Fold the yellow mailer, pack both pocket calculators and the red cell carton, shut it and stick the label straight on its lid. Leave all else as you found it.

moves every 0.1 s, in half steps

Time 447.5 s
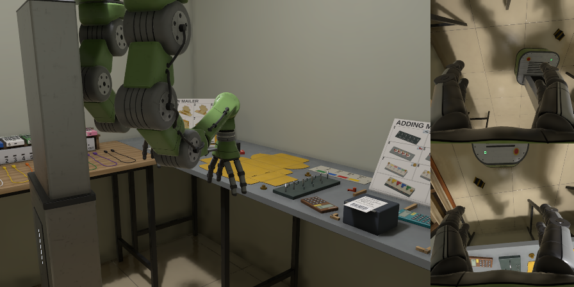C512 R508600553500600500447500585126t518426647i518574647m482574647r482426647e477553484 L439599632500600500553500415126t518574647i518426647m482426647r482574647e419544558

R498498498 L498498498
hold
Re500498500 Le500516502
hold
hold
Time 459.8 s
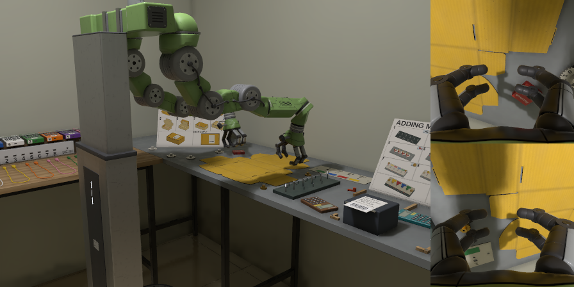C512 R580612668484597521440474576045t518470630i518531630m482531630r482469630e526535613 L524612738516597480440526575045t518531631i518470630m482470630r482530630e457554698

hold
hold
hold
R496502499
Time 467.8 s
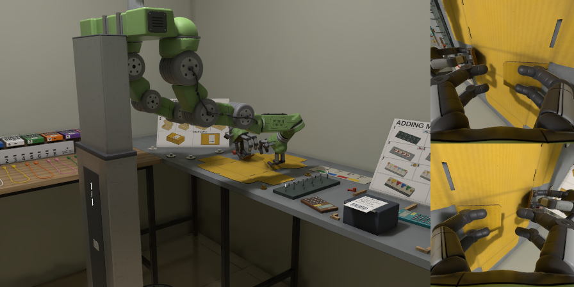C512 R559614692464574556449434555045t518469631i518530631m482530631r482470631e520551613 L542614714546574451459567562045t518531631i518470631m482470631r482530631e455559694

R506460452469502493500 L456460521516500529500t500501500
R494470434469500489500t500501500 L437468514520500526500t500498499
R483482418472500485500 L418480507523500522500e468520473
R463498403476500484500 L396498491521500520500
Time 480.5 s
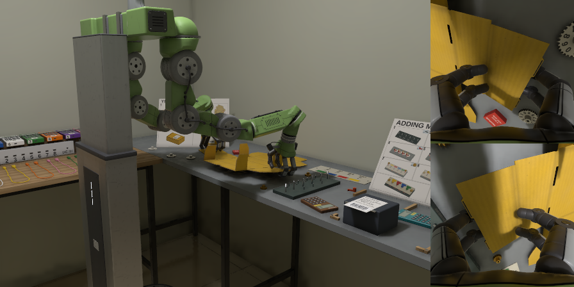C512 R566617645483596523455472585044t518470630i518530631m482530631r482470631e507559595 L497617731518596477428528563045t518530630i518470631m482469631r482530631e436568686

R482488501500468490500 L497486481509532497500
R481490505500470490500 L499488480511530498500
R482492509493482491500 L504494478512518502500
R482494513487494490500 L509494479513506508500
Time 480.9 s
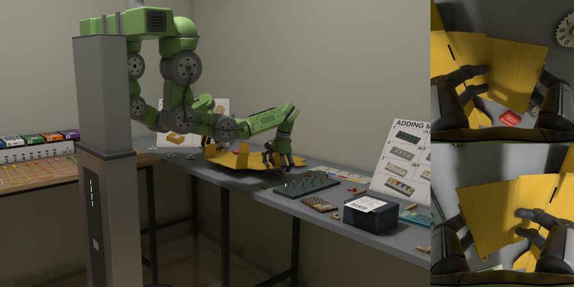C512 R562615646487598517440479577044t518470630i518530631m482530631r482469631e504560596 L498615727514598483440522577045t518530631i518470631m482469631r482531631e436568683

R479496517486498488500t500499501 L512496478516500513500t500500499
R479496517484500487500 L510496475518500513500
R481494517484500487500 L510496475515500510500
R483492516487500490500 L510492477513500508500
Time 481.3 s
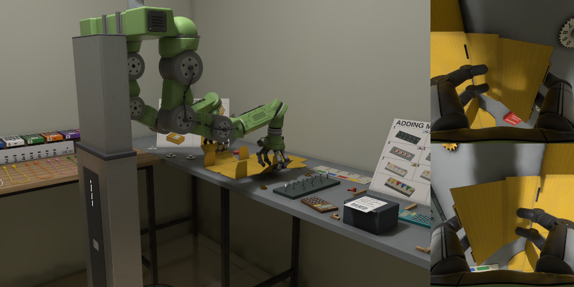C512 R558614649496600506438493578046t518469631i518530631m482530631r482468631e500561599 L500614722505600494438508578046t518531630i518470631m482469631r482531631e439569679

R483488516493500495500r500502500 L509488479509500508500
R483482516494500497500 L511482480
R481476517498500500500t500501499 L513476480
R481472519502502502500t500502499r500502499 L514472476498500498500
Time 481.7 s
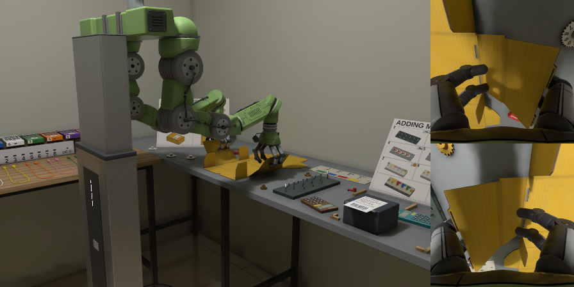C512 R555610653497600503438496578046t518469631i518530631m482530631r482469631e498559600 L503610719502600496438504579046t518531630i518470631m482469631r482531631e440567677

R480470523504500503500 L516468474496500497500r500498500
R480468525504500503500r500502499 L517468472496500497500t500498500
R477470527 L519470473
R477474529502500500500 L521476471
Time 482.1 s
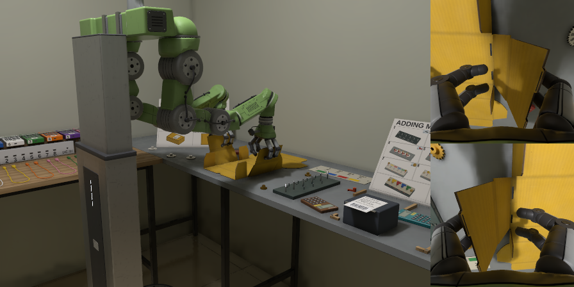C512 R550604658496600505438494578045t518470630i518530631m482530631r482470630e498555602 L507604713504600495438507578044t518530630i518470631m482469631r482530631e442564676

R477480531 L524480467
R475486528 L522486467r500499499
R483492519 L514492478
R493498507 L503498492498500500500
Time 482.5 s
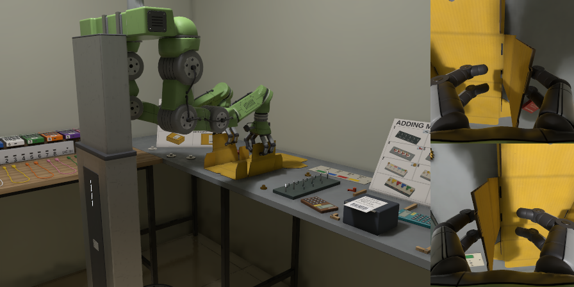C512 R546602663496600505438494578044t518470630i518530631m482530631r482470630e497554605 L511602708504600495438506578044t518530630i518470631m482469631r482530630e444561674

R511506482504500503500 L485506516496500497500
R524512461505500505500r500501500 L472512534495500495500t500501500
R519510469 L477508527r500501500
R506502489502500500500 L491502509
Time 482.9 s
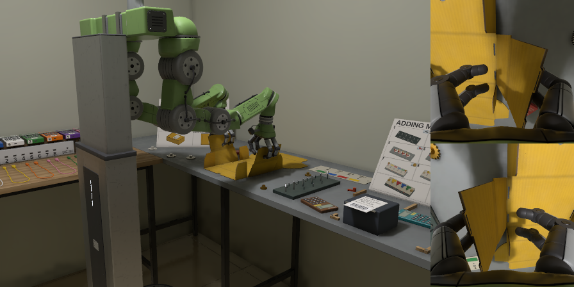C512 R550604658494600508438490578044t518470630i518530631m482530631r482470630e498555602 L508604713506599492438510578045t518531631i518470631m482469631r482530630e442562676

Rt500499500 L498498500500500500500
hold
hold
R513512480505500505500e502498502 L483510518495500495500e492516511
R526520462513500510500 L470520536487500490500
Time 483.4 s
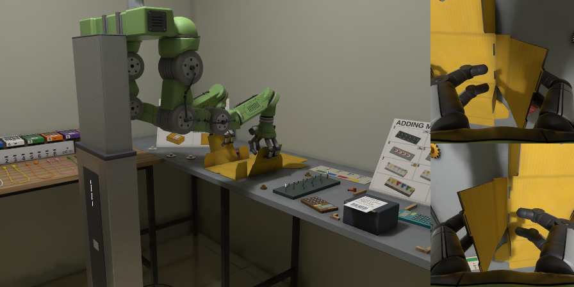C512 R551605657493599509438488578045t518469630i518530631m482530631r482470630e499555601 L506604714507599490439512578045t518531631i518470631m482469631r482531630e441564677

R532502454516500511500r500500501 L465504543484500489500
R531474456516500511500e524498479 L467476541486500488500
R529456456515500510500r500499500e527486482 L467456541486500488500e492488515
R527446458513500510500 L468444537485500490500
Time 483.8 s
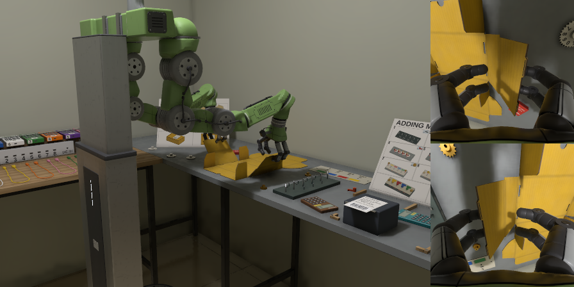C512 R558601648484596521440474576045t518469630i518530631m482530631r482470631e503554596 L499601723517596479440527576045t518531631i518470631m482469631r482531630e437563683

R516444474511500508500 L480438523487500492500
R505452493509500508500 L492444501489500494500
R505462507507500505500 L500458474491500494500
R509470518508500501500 L505470446493500495500
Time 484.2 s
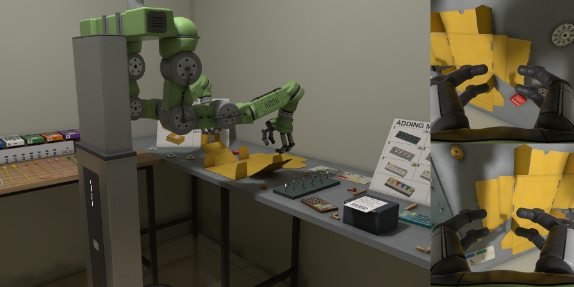C512 R561591646479594528442465573045t518469630i518530631m482530631r482469631e507547595 L497590723522593471442536573045t518531631i518470631m482469631r482531630e435555685

R517480535509500495500 L509484408495500495500
R526488555509500491500 L510494376494500497500
R537494575510500487500 L512500360494502497500e465502428
R542500590513500484500e519502523 L513502354494502497500e462504433
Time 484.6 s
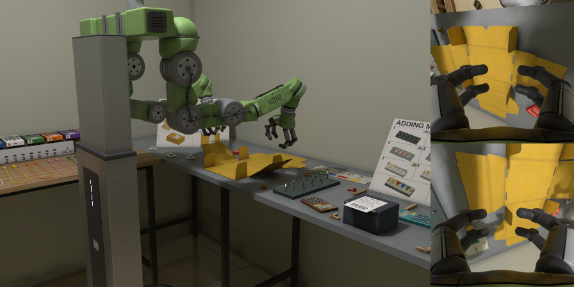C512 R567588658483593534440463571045t518469630i518530631m482530631r482469631e512547600 L501588699525591469443540572045t518531631i518470631m482469631r482531630e429556671

R543506598513500482500 L516506353494500497500
R538514601513500484500 L518510353492500497500
R529522606512502486500 L524518354
R522532603510502485500 L527526357494502497500
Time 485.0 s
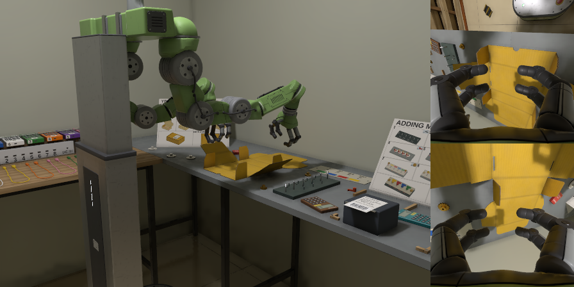C512 R574590677490591541436463568045t518469630i518530631m482530631r482469631e518546610 L505589672527590466444543571045t518531631i518470631m482469631r482531630e422560660

R515534594510500487500 L529530357
R509536581510500489500 L529532361494500497500
R506538562508502491500 L526532375
R503540545505502493500 L523536394496500497500
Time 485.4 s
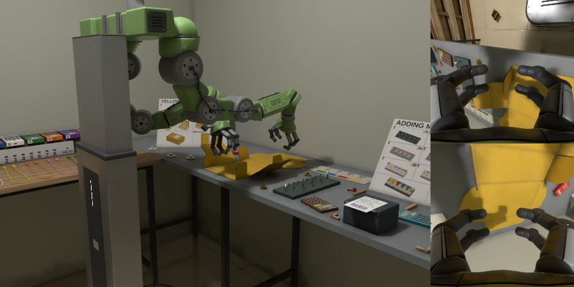C512 R577598697496589546434463565045t518469630i518530631m482530631r482469631e521546619 L512596642528589464445545570045t518531631i518470631m482469631r482531630e422564655

R498546526 L520548424497500495500
R496550512 L518556452495500495500
R495548503 L514560474495500495500
R494540499e498508500 L510558487497500495500e500530500
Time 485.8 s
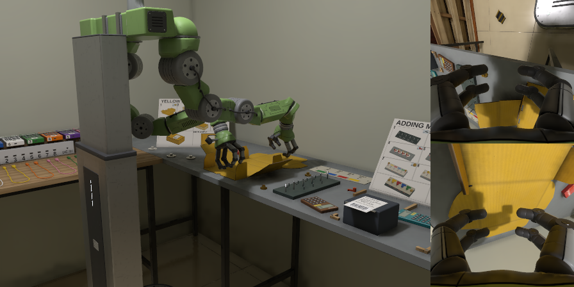C512 R577609702498588548434463565045t518469630i518530631m482530631r482469631e521549621 L517608627529588462446548569045t518531631i518470631m482469631r482531630e423569654

R494524497 L505536495
L500512498498500498500
L500500498
hold
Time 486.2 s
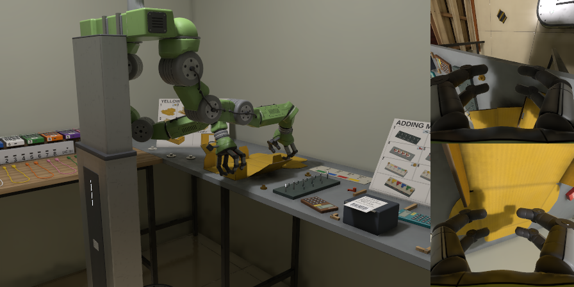C512 R577613701498588548433463565045t518469630i518530631m482530631r482469631e520549620 L518613627530587460446550568045t518531631i518470631m482469631r482531630e423572654

R496500497e500488500 L502500502e502488500
R488508488 L515508508
R481514479 L528514515
R479512478 L524510516
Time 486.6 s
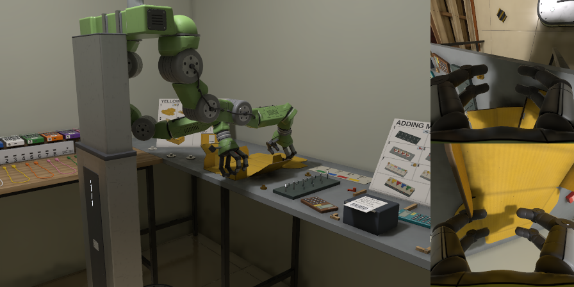C512 R575615699498588548433463565045t518469630i518530631m482530631r482469631e518550618 L522615629530587460446550568045t518531631i518470631m482469631r482531630e426570654

R486496488 L515496510
R487488492 L507490507
R485484492497500504500t500501500 L509484509
R485484492495500507500 L511480510r500500501
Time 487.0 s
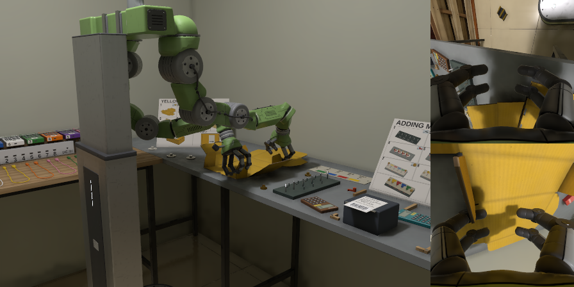C512 R573613697498588548433463565045t518469631i518530631m482530631r482469631e516552616 L524613630530587460446550568045t518531631i518470631m482469631r482530630e429570654

R485484490494500509500 L513478510
R482484487492500511500 L516478513
R478482484490502511500 L520478515
R475482482490502513500 L521478518
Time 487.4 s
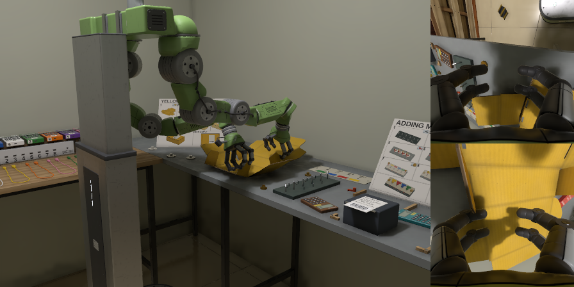C512 R570608695492590543435463566045t518469631i518530631m482530631r482469631e516549617 L527608633531587461446550567045t518531631i518470631m482469631r482529631e432568655

R471484479490502513500 L523480520r500502501
R469486477492502513500 L525482520
R467490476492500511500 L523486520
R466494474494500509500 L521490518
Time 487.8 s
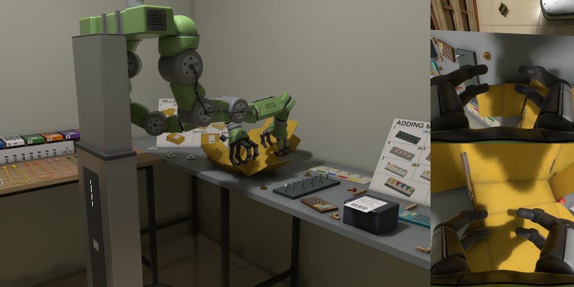C512 R565604691486591538438462569044t518471630i518530631m482530631r482469631e515546616 L532605637531587461446550568045t518531631i518470631m482469631r482529631e437565656

R462498474 L520494515r500503500
R462504472497502504500 L518496515
R462508474t501498501 L514500514
R463514476497500508500 L512500512r500503501
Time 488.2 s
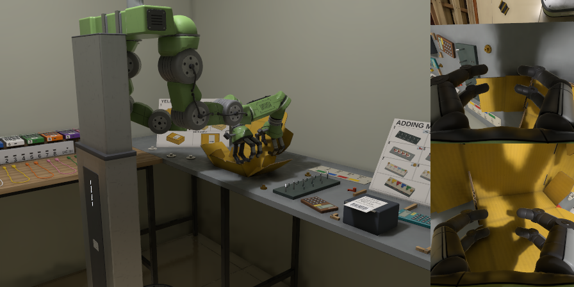C512 R558603685485592537439462570043t518471630i518530631m482530631r482470630e509549611 L536603640531587461446550568045t518531631i518470631m482469631r482530630e442564657

R469518479494500509500 L511502510
R473520481492500513500t500497502
R475520482492500513500
R478516486494500511500 L496504499r500503502
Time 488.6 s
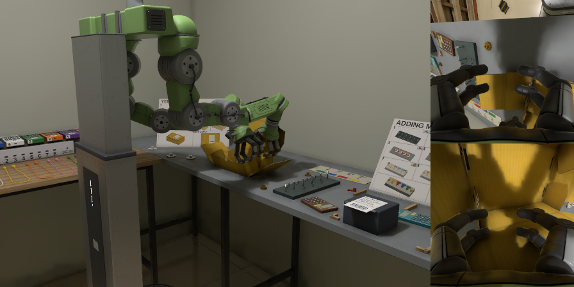C512 R552606681479593532441462572044t519471630i518530631m482530631r482470630e508549610 L537603641531587461446550568045t518531631i518470631m482469631r482530630e443563658

R482514489t500496502 L491504494
R485514492t500497502 L485504492
R489514494499500504500r500498502 L485504492r500503502
R492514497 L491504494
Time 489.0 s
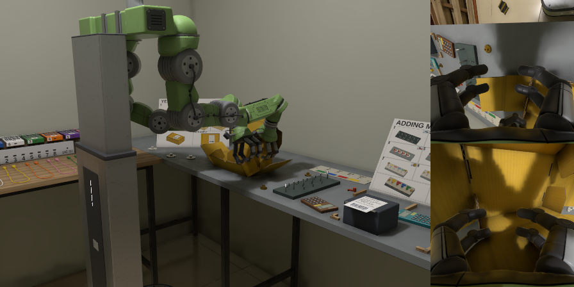C512 R550606679478593531442462572046t519468632i518530631m482530631r482472629e507549609 L536603640531587461446550568045t518531631i518470631m482469631r482530631e441564657

Rr500496503 L496504497r500503501
Rt499500500
Rr500495504
Rr500494504 L498502502
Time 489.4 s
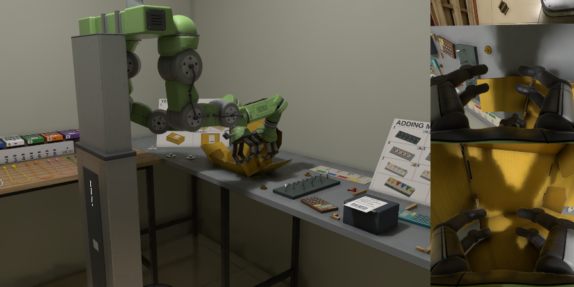C512 R550607679478593530442462572046t518468632i518530631m482530631r482472629e507549609 L535603639531587461446550568045t518531631i518470631m482469631r482531631e441564657

Rt500500499 L488488502502500502500
Rr500493504 L475472506504500503500r500502500
Rr500492504 L461462526506500503500
Rt500501500 L447462552505500505500r500499499
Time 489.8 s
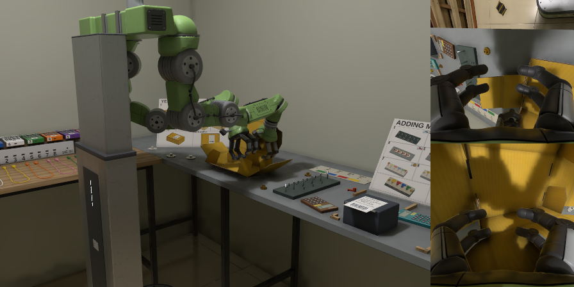C512 R550607679478593530442463572046t518468631i518530631m482530631r482473629e506549609 L531600640530588463445548569045t518531631i518470631m482469631r482533632e437563657

Rr500491505 L435468579505502505500r500498499
Rr500490505 L426476593505502505500
L423490601505500507500
Rr500490505 L423500599
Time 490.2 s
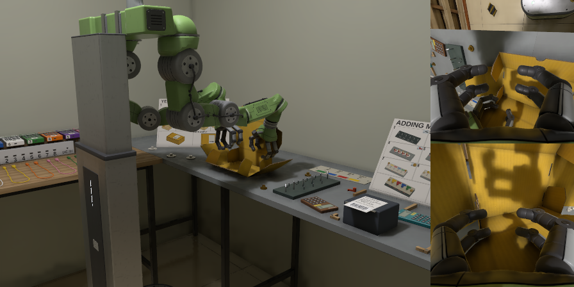C512 R550606679478593530442463572045t518469631i518530631m482530631r482472630e506549609 L517593657527590466444543571045t518531630i518470631m482469631r482531631e428561660

L426506593503500505500
Rr500490505 L430512582505502505500e467502505
Rr500489504e504504501 L440522559e474512500
L450532534503500505500
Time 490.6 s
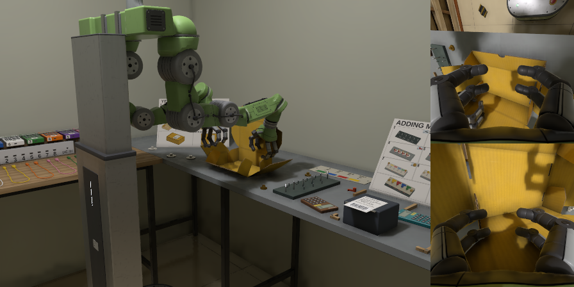C512 R550606679478593530442463572045t518469631i518530631m482530631r482471630e506549609 L499596677525591468444540572045t518531630i518470631m482469631r482531631e420561660

Rr500489504 L459540514
L469542503
Rr500489504 L493530507
L518514517
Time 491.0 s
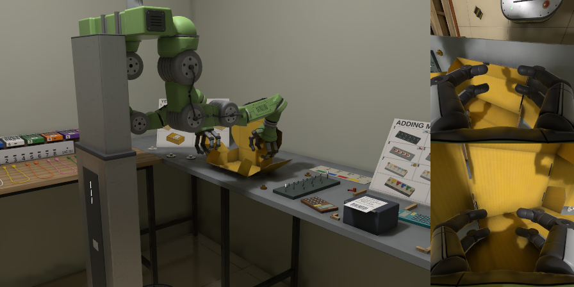C512 R550606679478593530442463572045t518469631i518530631m482530631r482470630e506549609 L493604679524592469443539572045t518531630i518470631m482469631r482531631e416565658

L529504521500500500500
L529500521
L525502518497500504500
L525504518495500507500r500503502
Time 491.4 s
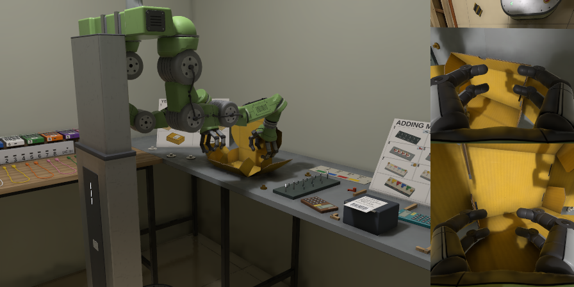C512 R550606679478593530442463572045t518469631i518530631m482530631r482469631e506549609 L499604683524592469443539572045t518531630i518470631m482469631r482527628e422564663

L527506521492500509500r500505503
L531510523490500511500r500507504
L533514524490500511500
L531518523490500511500r500509505
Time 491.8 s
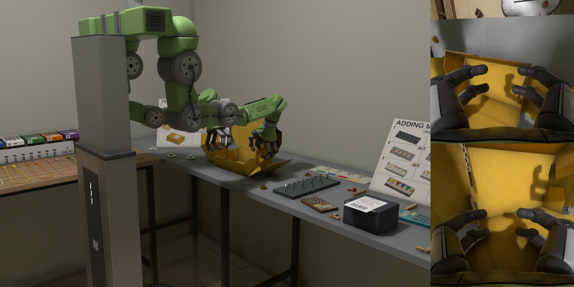C512 R550606679478593530442463572045t518469631i518530631m482530631r482469630e506549609 L506604689517592464440538570045t518531630i518470631m482469631r482525628e432560669

R492512497 L527522521r500510506
R487510494 L522522516r500511506
R480510487r500491504 L509518508r500512505
R473508481 L498514498r500512505
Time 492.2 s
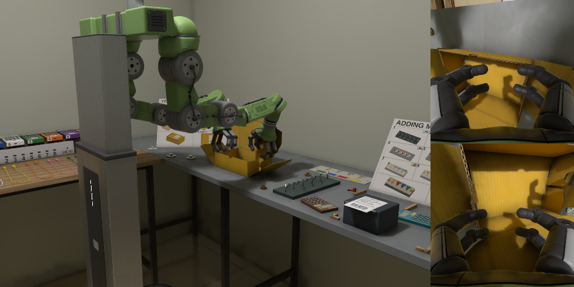C512 R549606678478593530442463572045t518469631i518530631m482530631r482468631e505550607 L511606693514592463439538570045t518531630i518470631m482469631r482528630e438559674

R469508479 Lr500511504
R471510479r500493503 L493510493496500501500
R475510482r500495502
R478512484 Lr500510504
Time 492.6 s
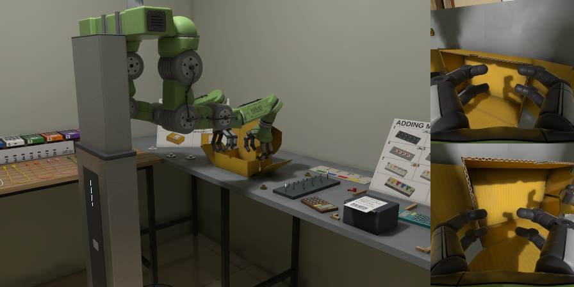C512 R543606674478593531442462572045t518469631i518530631m482530631r482466633e500551604 L511605693514592463439538570045t518531630i518470631m482469631r482530631e439559674

R485516490r500496501
R495516495r500497501
R496516497r500498500
R496518499
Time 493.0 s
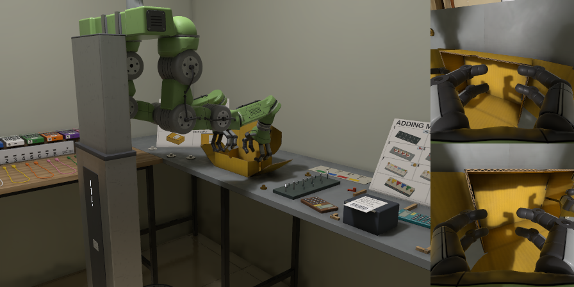C512 R542607673478593530442462572044t518470631i518530631m482530631r482467632e499552602 L511605693514592463439538570045t518531630i518470631m482469631r482532631e439559674

R496518499r500497501 Lr500508503
Rt501498501r500497502 Lr500507503
hold
Rr500496502 Lr500507502
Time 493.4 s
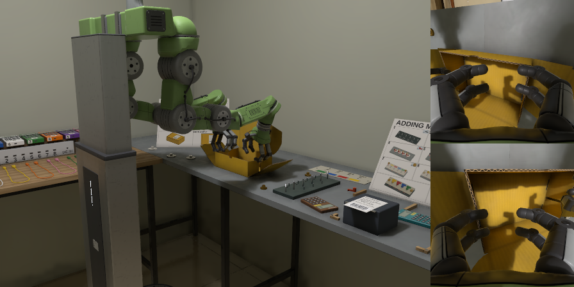C512 R542608673478593530442463573043t519471630i518530631m482530631r482470630e499552603 L511605693514592463439538570045t518531630i518470631m482469631r482532631e439559674

Lr500506502
Rt500497501 L495510495
Rt500497502 L494494497
L493476503496498499500
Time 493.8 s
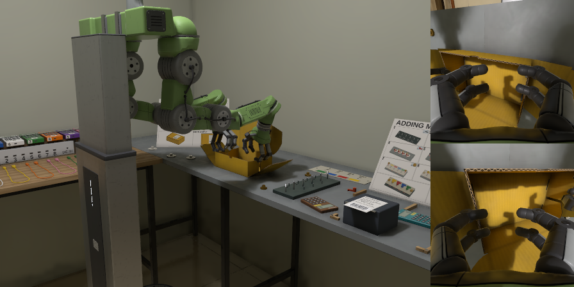C512 R542608673478593530442463573044t519471630i518530631m482530631r482470630e499552603 L510605693514592462439538570045t518531630i518470631m482469631r482534632e438558674

Rt500496502r500494503 L492470523499498496500r500503501
L488474549501500494500r500496498
Rt500496502 L481482580504500490500r500494498
R496516497 L473490607506500487500r500494498
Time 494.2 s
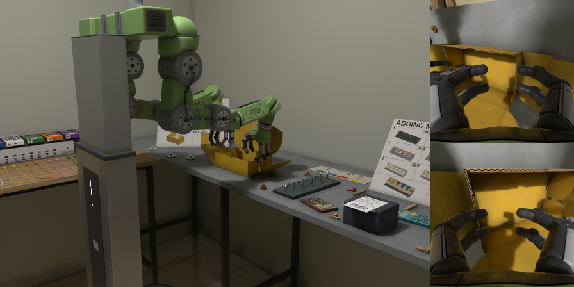C512 R542608673478593530442463573044t519470630i518530631m482530631r482470631e499552603 L508600703518591463441540570045t518531631i518470631m482469631r482534632e438556678

L465496618506500487500
L457500619506500489500
Rt500497503 L441504612
L431510602
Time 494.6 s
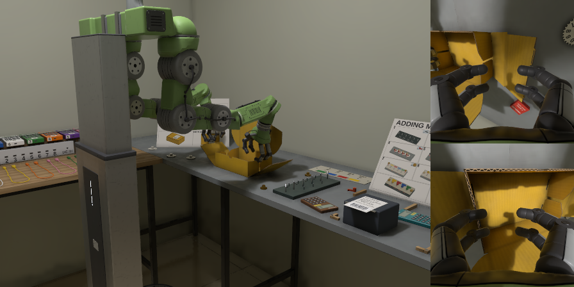C512 R542608673478593530442463573045t519469630i518530631m482530631r482470631e499552603 L497599728525590466444543571045t518531630i518470631m482469631r482531631e436555689

L435518589
L443526574
L457538556504500501500
L470542538506500501500
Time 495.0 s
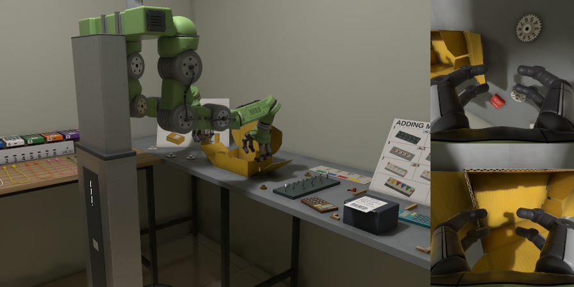C512 R542607673478593530442463573045t518470631i518530631m482530631r482470631e499552603 L485604743526590466444543571045t518531630i518470631m482469631r482531631e433555698

L485528520
hold
Rt500496501
hold
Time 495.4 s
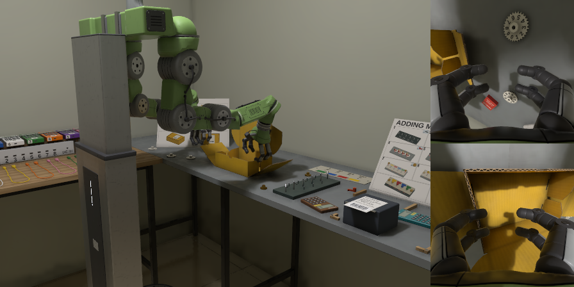C512 R542607673478593530442463573045t518470631i518530631m482530631r482470631e499552603 L482609747525591468444541572045t518531630i518470631m482469631r482531631e432557699

hold
L500500498
L502502498
Rt500498502
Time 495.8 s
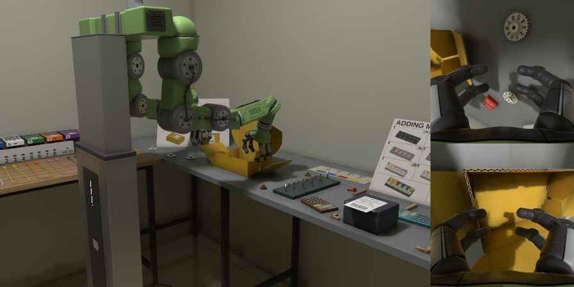C512 R542607673478593530442463573046t518469631i518530631m482530631r482470631e499552603 L483609747525591468444541572045t518531630i518470631m482469631r482531631e432557699

L502500498
hold
hold
Rt500498501 L500528498504498503500
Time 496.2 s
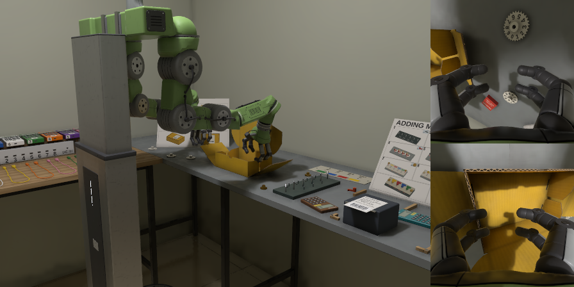C512 R542607673478593530442463573045t518469631i518530631m482530631r482470631e499552603 L483609747525591468444541572045t518531630i518470631m482469631r482531631e432557699

L500554498505498505500
Rr500495502 L506556491507500507500
L513542482509500508500
L521522469507498505500
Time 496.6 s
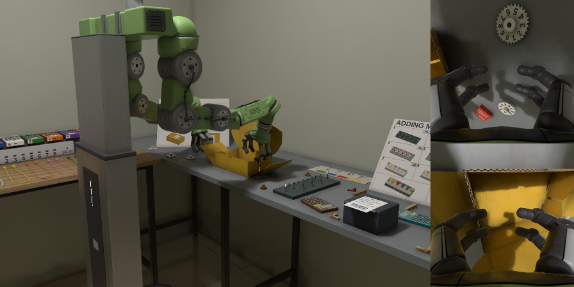C512 R542608673478593530442463573045t518470630i518530631m482530631r482470631e499552603 L484620746521594472442535573045t518531630i518470631m482469631r482530631e433562696

L529500460504500501500
Rr500494502 L531474456497500495500
L534456455489500492500
L536452455489500492500
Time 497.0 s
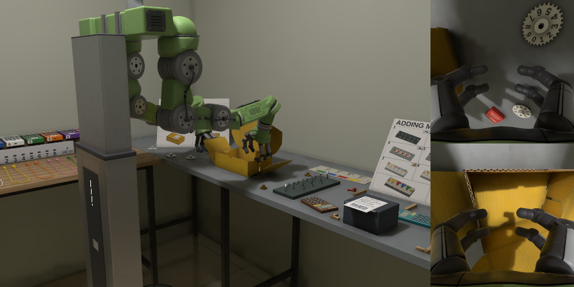C512 R542608673478593530442463573045t518470630i518530631m482530631r482470631e499552603 L489617738522593472442536573045t518531630i518470631m482470631r482530631e434562691

L536458453491500492500
L536474453
L536486453
Rr500495502 L533490457500500502500
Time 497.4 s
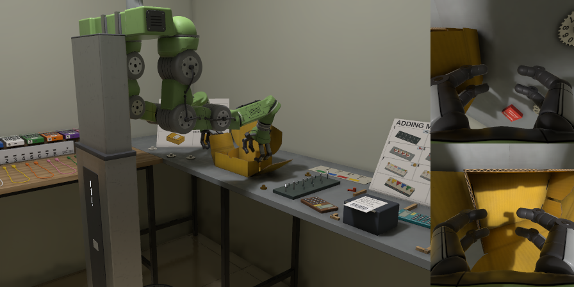C512 R542608673478593530442463573045t518470630i518530631m482530631r482469630e499552603 L498610727526591467443542571045t518531630i518470631m482469631r482530631e435560687

L531488460503500505500
L526488462505500505500
Rt500497502 L528488462
Rr500495503 L536496453493500495500i500499500
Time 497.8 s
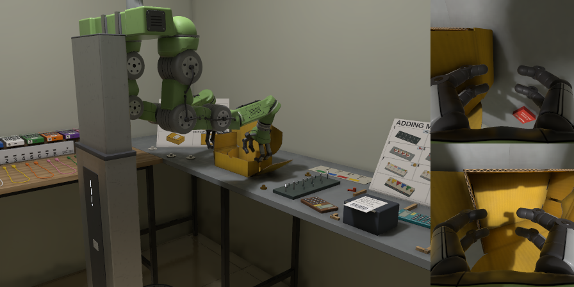C512 R542608673478593530442463573045t518470630i518530631m482530631r482469630e499552603 L505607720524592470442538572045t518531630i518470631m482470630r482530631e437560683

L541504444484500487500
Rr500496503 L537510449
Rt500498502 L531512458
L528512462
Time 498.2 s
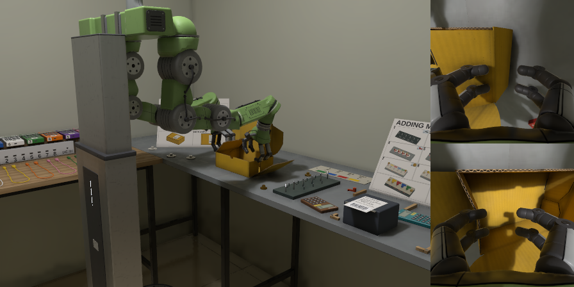C512 R542608674478593530442463573045t518469631i518530631m482530631r482469631e499552603 L512608711529588464445547569044t518531630i518471629m482471630r482530631e438561681

L526514462504502503500i500496502m500497502
L519518473521502518500
L511524482541500533500i500495503m500496503
Rr500498501 L506526489550500539500
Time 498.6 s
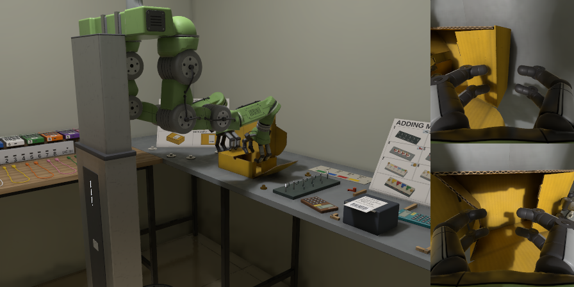C512 R542608673477593530442463573046t518469632i518530631m482530631r482468632e499552603 L516610705522594472442535573045t518531630i518470629m482471629r482530631e442561677

L501526496550500539500m500497503
L493534503534500526500
Rt500498501r500497501 L491536509i500501500m500501501
L491524509i500502500m500502500
